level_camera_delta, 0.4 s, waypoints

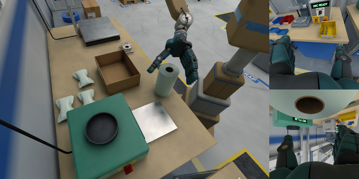R 182 406 407, -26 45 -85, 95 -3 -30, 156, tips 0 -96 181, 43 93 184, 14 93 184, -14 93 184, -43 93 184. L 744 517 -21, -66 45 -60, -60 16 78, 156, tips 0 97 180, 43 -93 183, 14 -93 183, -14 -93 183, -43 -93 183. Camera 1529, 2 80 60, 100 -3 0

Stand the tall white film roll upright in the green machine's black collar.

R495506515504506502500t500500500i500500500m500500500r500500500l500500500 L500500500500500500500
